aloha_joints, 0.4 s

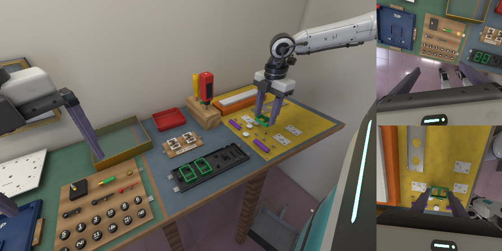R joints 81 90 -95 113 -95 77 -45, 344 -451 62, 0 1 -100, -93 37 1, 60. L joints 108 34 -96 93 -75 94 -122, 478 156 243, 0 0 -100, 0 -100 0, 128. Torso joints 390. Base. Camera 179 126 474, 56 -55 -62, -74 -66 -9
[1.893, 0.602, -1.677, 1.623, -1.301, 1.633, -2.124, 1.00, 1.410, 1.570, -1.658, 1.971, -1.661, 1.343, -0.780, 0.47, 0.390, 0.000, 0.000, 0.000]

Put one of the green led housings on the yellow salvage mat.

[1.894, 0.602, -1.678, 1.623, -1.302, 1.634, -2.124, 1.00, 1.384, 1.633, -1.648, 1.874, -1.637, 1.319, -0.941, 0.34, 0.390, 0.000, 0.000, 0.000]
